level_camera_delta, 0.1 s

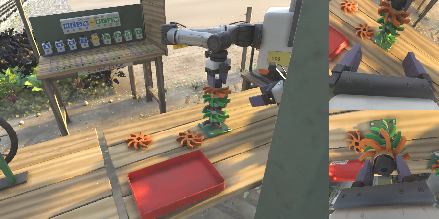R 199 440 925, 0 100 0, 89 0 45, 51. L 331 440 779, -67 50 55, 63 0 78, 94. Base. Camera 1491, -3 52 85, 100 7 0

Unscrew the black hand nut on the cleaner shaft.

R500500499500546500515 L500500500500500500500 B500500500
